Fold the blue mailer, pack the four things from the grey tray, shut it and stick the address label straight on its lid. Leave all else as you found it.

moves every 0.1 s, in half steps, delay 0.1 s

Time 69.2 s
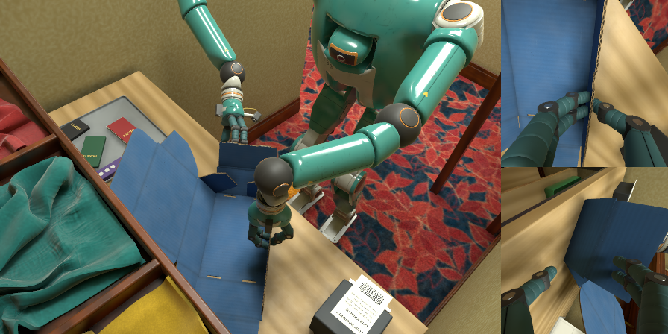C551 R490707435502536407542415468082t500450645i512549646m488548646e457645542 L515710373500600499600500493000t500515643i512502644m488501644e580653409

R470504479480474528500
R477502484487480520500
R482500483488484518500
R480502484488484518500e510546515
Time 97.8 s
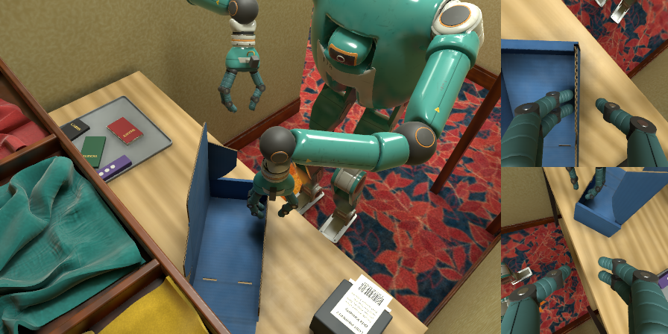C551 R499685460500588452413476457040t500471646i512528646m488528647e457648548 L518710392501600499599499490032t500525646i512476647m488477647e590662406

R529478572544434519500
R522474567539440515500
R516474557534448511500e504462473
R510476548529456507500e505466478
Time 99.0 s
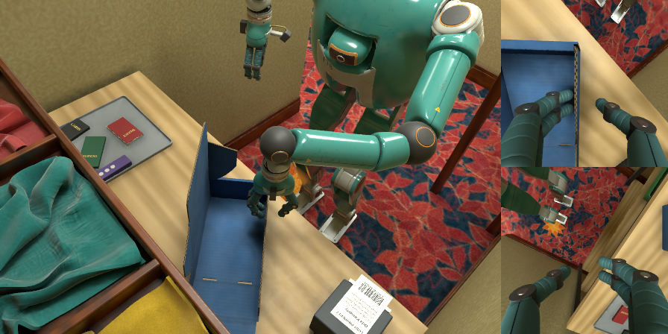C551 R507676485500600500471500404040t500471646i512528646m488528647e458633538 L518709392501600499599499490031t500525646i512476647m488477647e590662406

Lt500494500i500505500m500505500
Lt500494500i500505500m500505500
Lt500494500i500505500m500506500
Lt500494500i500506500m500506500
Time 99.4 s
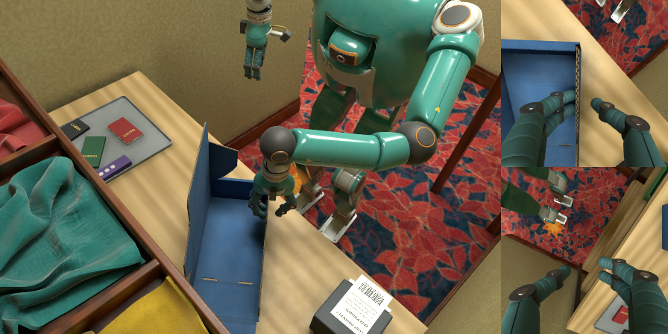C551 R507676485500600500471500404040t500471646i512528646m488528647e458633538 L518709392501600499599499490018t500517646i512482647m488482647e590662406

Lt500494500i500506500m500506500
Lt500494500i500506500m500501500
Lt500494500i500506500
Lt500494500i500506500
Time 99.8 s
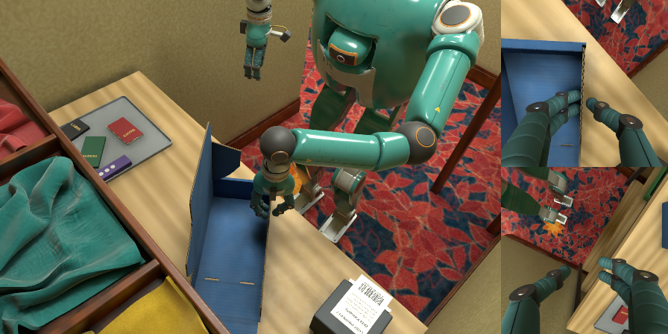C551 R507676485500600500471500404040t500471646i512528646m488528647e458633538 L518709392501600499599499490005t500510646i512488647m488487647e590662406

Lt500498499i500502499m500504499
Lt500490494i500508495m500511496
Lt500481488i500516491m500518492
Lt500476484i500520489m500520490
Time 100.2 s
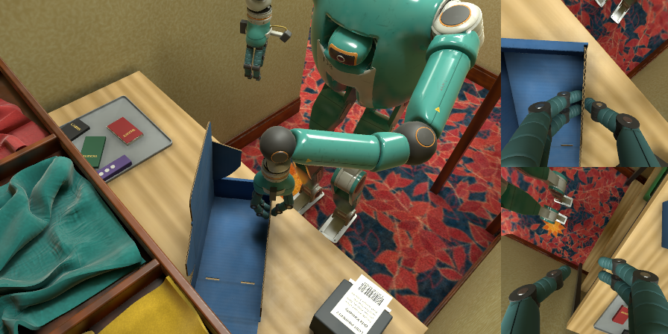C551 R507676485500600500471500404040t500471646i512528646m488528647e458633538 L518710392501600499599499490000t500506645i512490646m488490646e590662406

Lt500478485m500518491
Lt500478486
Li500520491
hold
L496500508500494500500
L481498529501478502500
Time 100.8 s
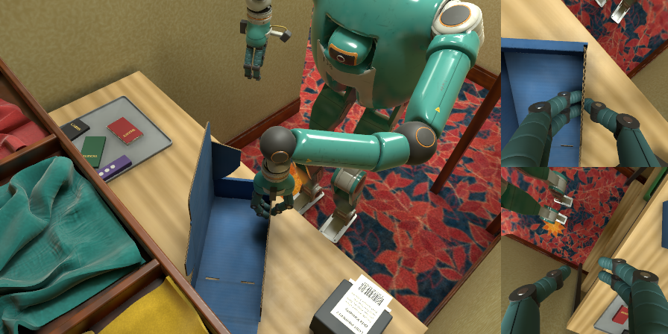C551 R507676485500600500471500404040t500471646i512528646m488528647e458633538 L518709393501600499600499491000t500505644i512491646m488491645e590662406

L470498549501464502500
R498500501 L466498554500458500500
L465500552499458498500
L465500552500458500500
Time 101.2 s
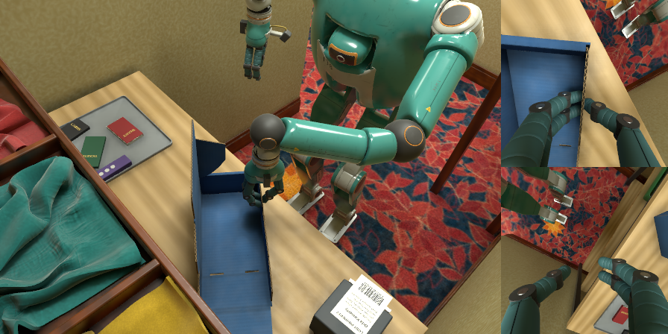C551 R507676485500600500471500404040t500471646i512528646m488528647e458633538 L511709403500600499599500517000t500505644i512492646m488491645e586664409

L466500546500458500500
L467500544500458500500
L469500540500458500500
L473500535500458500500
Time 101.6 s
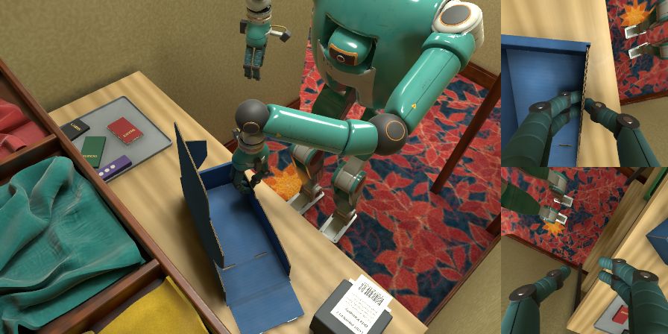C551 R507676485500600500471500404040t500471646i512528646m488528647e458633538 L504709413500600499588500547000t500505644i512492646m488491645e578665415

L474500529500458500500t500479487m500519491
L473500525498458501500
L473498520498458501500
L473498518500458500500
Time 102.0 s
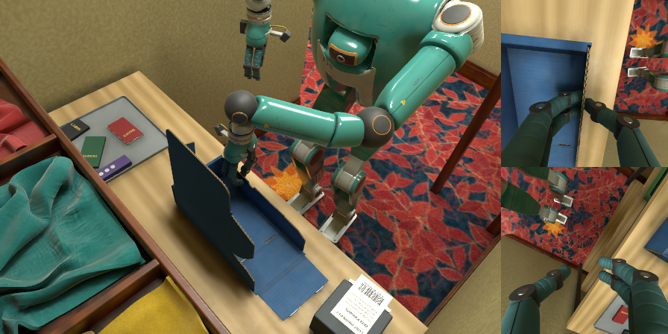C551 R507676485500600500471500404040t500471646i512528646m488528647e458633538 L498709419500600499569501572000t500505644i512492646m488491645e572666420

L474500515500458500500
L473500513500458500500
L472500509500460500500
L471500507498460501500
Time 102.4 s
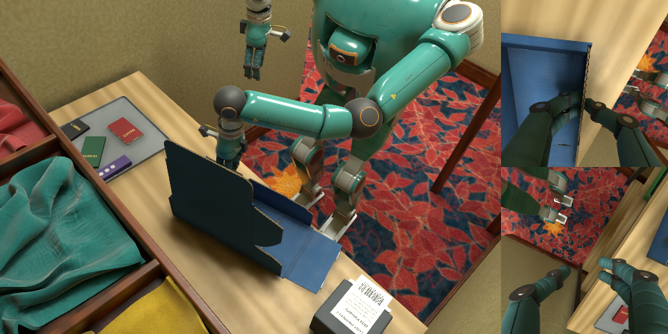C551 R507676485500600500471500404040t500471646i512528646m488528647e458633538 L492709422501600499543501590000t500505644i512492646m488491645e566664426

L470500505498458501500
L471498503500458500500
L475498502500464500500
L487502502
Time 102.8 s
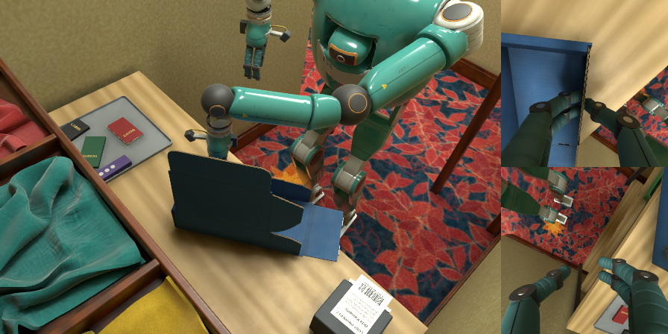C551 R507676485500600500471500404040t500471646i512528646m488528647e458633538 L486709423501600499514501599000t500505644i512492646m488491645e560660432

L497504499498494501500
hold
hold
hold
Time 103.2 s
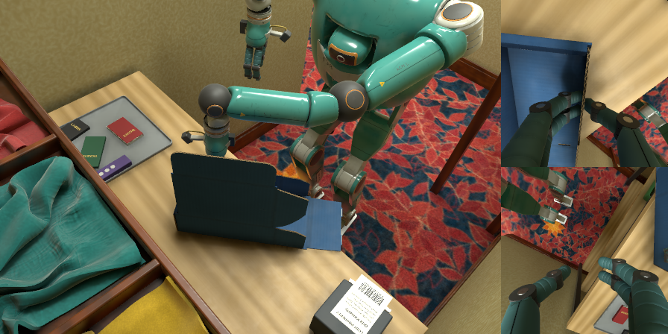C551 R507676485500600500471500404040t500471646i512528646m488528647e458633538 L485709423500600498508502600000t500505644i512492646m488491645e558659434

Rt500503500i500498500m500497500 L500498500t500482490i500516492m500517492
R496502493t500505500i500495500m500495500 Lt500492496i500507497m500507497
R473516463500502500500 L500496500t500501500i500499500m500499500
R451530429500504500500t500501500i500499500m500499500 L500490500t500502500i500498500m500498500
R441536414t500506499i500497500m500495499 L499468498t500503500i500497500m500497500
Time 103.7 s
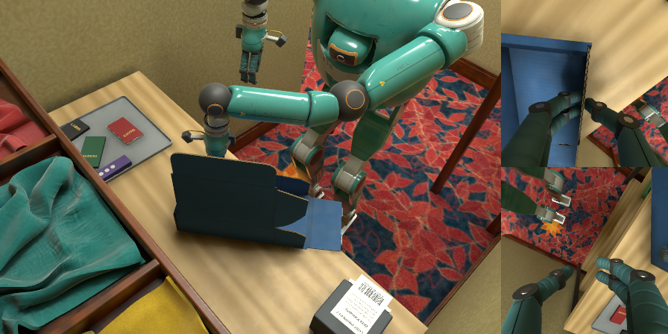C551 R503678479500600500470500405031t500476646i512524646m488524647e458634537 L485709423500600498508502600000t500507644i512491646m488489646e558659434

R438536414500502500500t500501500i500499500m500499500 L498448497500502500500t500503500i500496500m500497500e498468489
R439536415498504501500 L492452488499506503500t500509500i500493500m500493500
R440538413 L488470474499512503500t500509500
R439538411499504503500 L484490461498516504500t500507501m500497501
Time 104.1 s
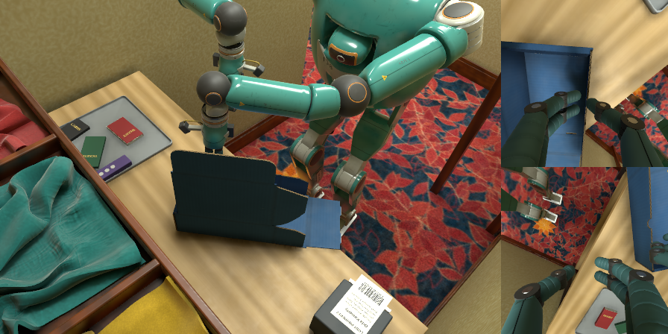C551 R490686461501600501468501405028t500477645i512523646m488522647e460640529 L484700421499600498511502599011t500513645i512485646m488485646e558653433

R437536412 L482504454496520505500t500504501m500499501
R439534411498502501500e530504440 L489510450496524508500
R443532418498502501500 L496510447494530509500
R464520449 L513512443493538512500
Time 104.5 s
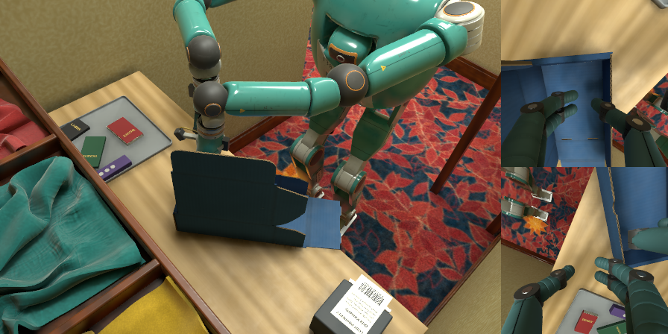C551 R476694442501600502466502406029t500477645i512523646m488522647e466643516 L481700411494600496528505596019t500518645i512483646m488482647e555647434

R488508482 L529510442492548513500
L546504453492550513500
L557496470493550514500
L564492484493550514500
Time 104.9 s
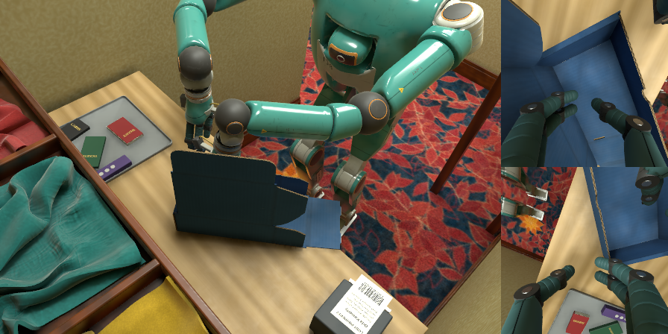C551 R473695438500600501466501406029t500477645i512523646m488522647e469643511 L488701400483598494558515580019t500519645i512483646m488482647e567655422

L565486497492550513500
L565482512492552513500
R500500500500502500500 L563482523493552514500
L561484531494552513500e582518468
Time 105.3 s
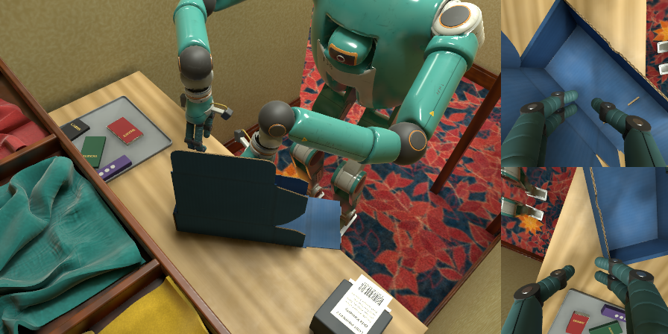C551 R473695438500600501465501406029t500477645i512523646m488522647e469643511 L502698400471596496582527551019t500519645i512483646m488482647e587666409

L561486539493552512500
L558490548493550512500
L559496557493550514500
L559504564493550514500
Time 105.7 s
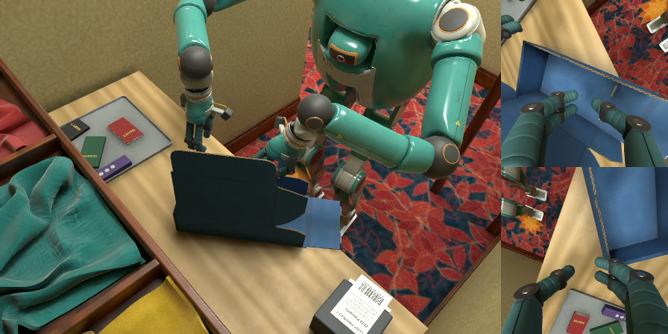C551 R473695438500600501465501406029t500477645i512523646m488522647e469643511 L515696410462592503592538514019t500519645i512483646m488482647e605670403

L561510570493552512500
L561516577493552512500
L558520577493546512500
L535514549497528507500
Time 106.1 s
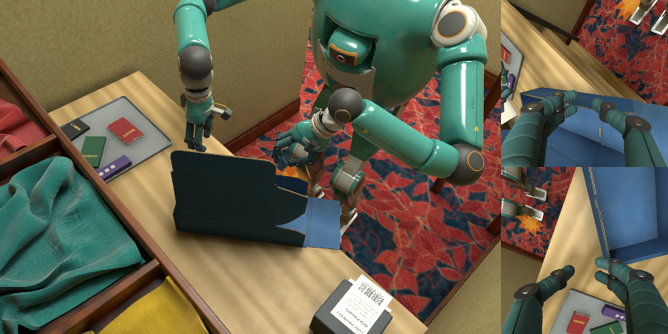C551 R473695438500600501465501406029t500477645i512523646m488522647e469643511 L529699426456589513586546477019t500519645i512483646m488482647e620675403

hold
hold
L499500498
L500500500500500500500 B500499501
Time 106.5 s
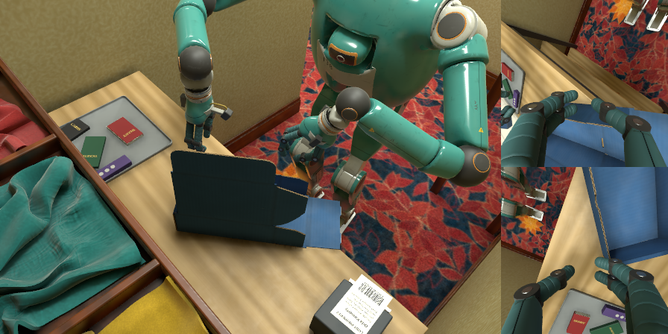C551 R473696438500600501465501406029t500477645i512523646m488522647e469643511 L531700430455588516583547469019t500519645i512483646m488482647e624677404

B499495510
B499487526
B499479542
L497500502500500500500 B499474551
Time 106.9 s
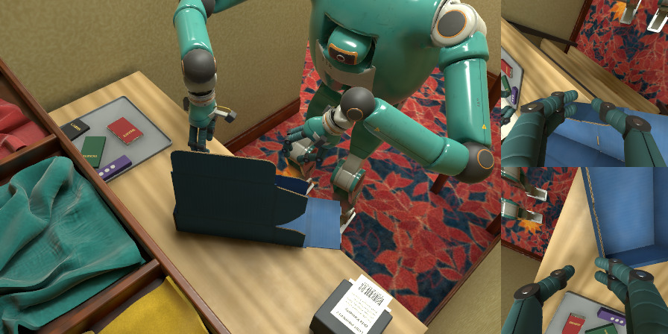C551 R476695434500600501470501405029t500477645i512523646m488522647e468643508 L534700429454588514584548474019t500519645i512483646m488482647e627677407

L498500501 B499473552
B499476547
B499483534
B500492517
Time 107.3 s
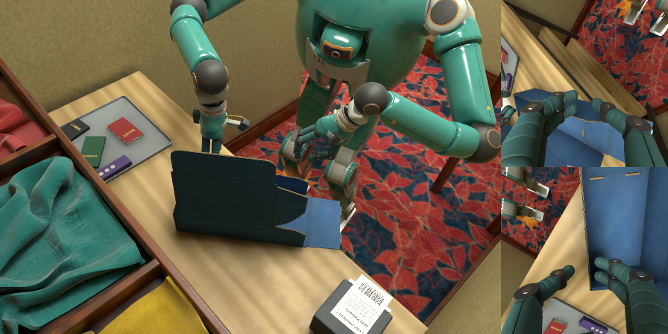C551 R482695425500600501484501401029t500477645i512523646m488522647e464643497 L541700429453588507587548486019t500519645i512483646m488482647e637677421

hold
hold
hold
hold
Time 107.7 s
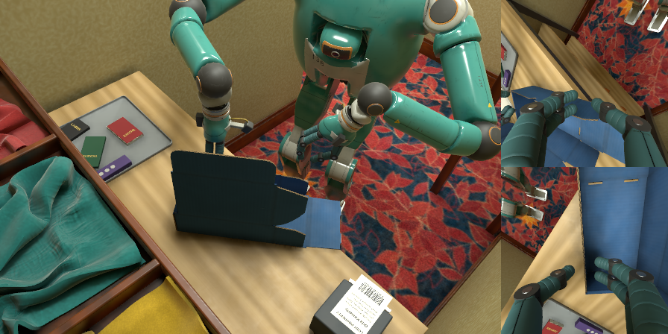C551 R484695424500600501486501401029t500477645i512523646m488522647e464643494 L542700429453588506587548488019t500519645i512483646m488482647e639677423

hold
hold
hold
R502532499500498500500t500501500m500499500
R502562499500496500500t500505499i500497500m500496499
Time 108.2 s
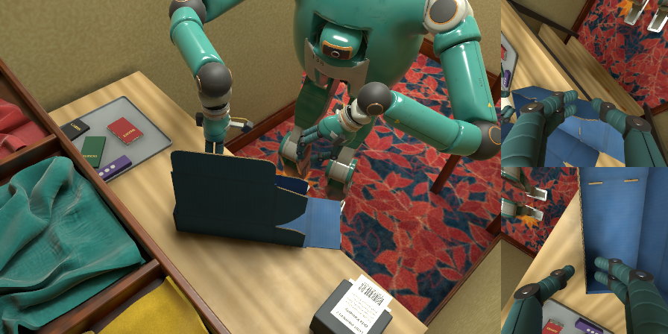C551 R483695424500600501486501401029t500477645i512523646m488522647e464643495 L542700429453588506587548488019t500519645i512483646m488482647e639677423

R501568502t500502500i500499500m500498500
R500554500t500499500i500499500m500499500
R500532500m500501500
Rt500498500
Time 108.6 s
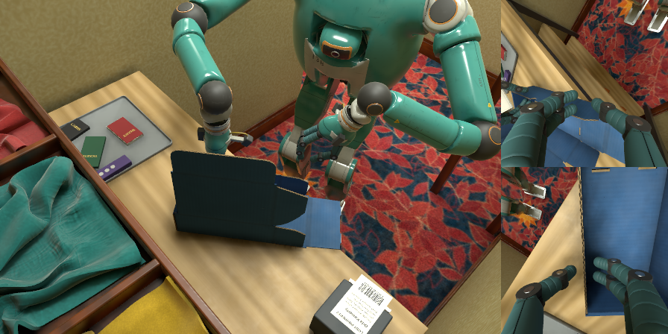C551 R484708424500600501487501401025t500479645i512521646m488520647e464650495 L542700429453588506587548488019t500519645i512483646m488482647e639677423

hold
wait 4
R500498500
hold
hold
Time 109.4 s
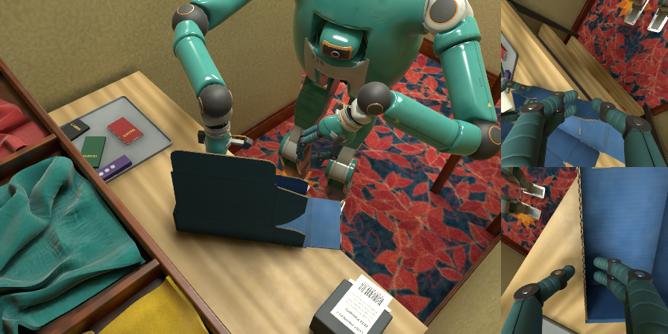C551 R483710424500600501487501401027t500477645i512521646m488521646e464650495 L542700429453588506587548488019t500519645i512483646m488482647e639677423

hold
Rt500504500i500496500m500495500
hold
Rt500504500i500496500
Rt500504500i500496500m500495500
Rt500504500i500496500m500495500
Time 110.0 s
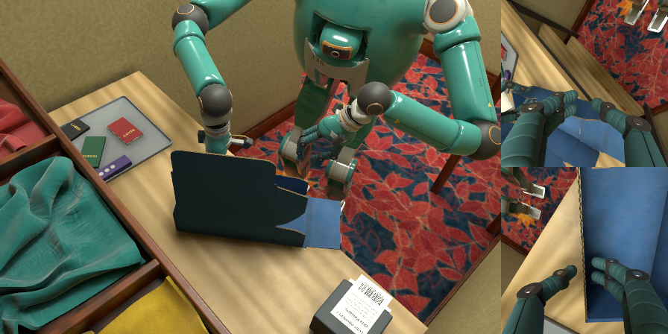C551 R483709424500600501487501401020t500481645i512518646m488517646e464650495 L542700429453588506587548488019t500519645i512483646m488482647e639677423

Rt500504500i500496500m500495500
Rt500504500i500496500m500495500
Rt500504500i500496500m500495500
Rt500504500i500496500m500495500
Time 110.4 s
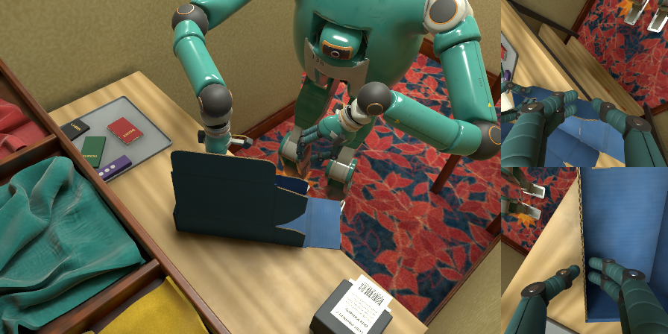C551 R483709424500600501487501401010t500486645i512514646m488512647e464650495 L542700429453588506587548488019t500519645i512483646m488482647e639677423

Rt500504500i500496500m500495500
Rt500504500i500495500m500495500
Rt500504500m500499500
Rt500499500i500495500
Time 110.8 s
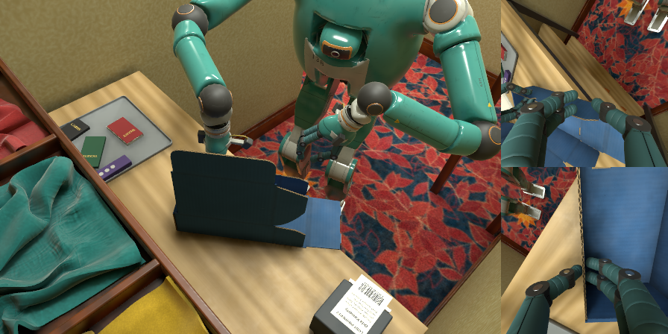C551 R483709424500600501487501401002t500490645i512509646m488507647e464650495 L542700429453588506587548488019t500519645i512483646m488482647e639677423

Rt500505498i500497499m500494498
Rt500515493i500490495m500486494
Rt500524486i500483491m500480490
Rt500526484i500482490m500479488
Rt500526484i500482490m500478488
Rt500525485
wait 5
R500502500
R500508500
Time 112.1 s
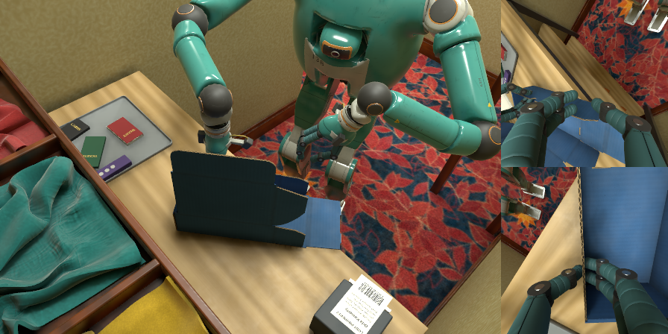C551 R483709424499600501488501401000t500492645i512506646m488506647e464650495 L542700429453588506587548488019t500519645i512483646m488482647e639677423

R500512500
R500518500
R502520499
R500518496
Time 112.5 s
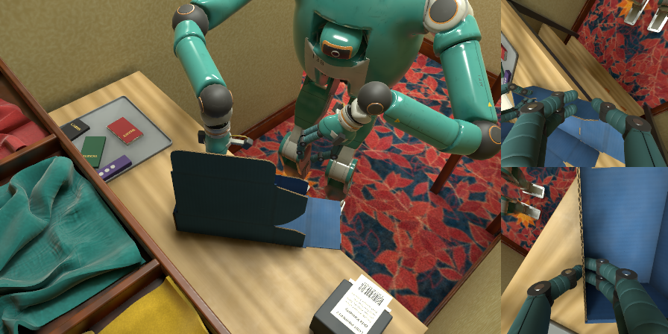C551 R483710424499600500487500401000t500492645i512506645m488505646e464651495 L542700429453588506587548488019t500519645i512483646m488482647e639677423

hold
hold
hold
L498548494
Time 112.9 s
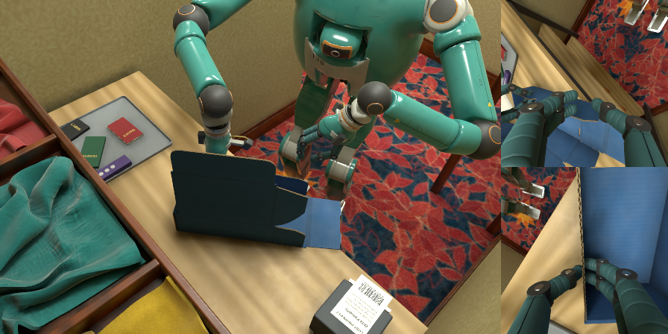C551 R483710424499600501487500401000t500492645i512505645m488505646e465651495 L542700429453588506587548488019t500519645i512483646m488482647e639677423

L499592487500498500500
L506592476
L512564465
L514534447
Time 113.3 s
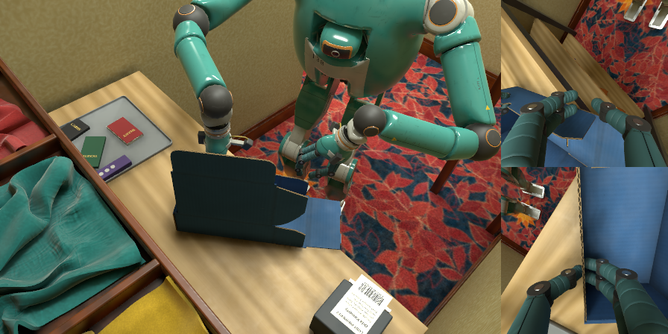C551 R483710424499600501487500401000t500492645i512505645m488505646e465651495 L543716426453588506587548488019t500519645i512483646m488482647e642683427

L511512434
L495502427
L477500430501498502500
R500518500 L460500440
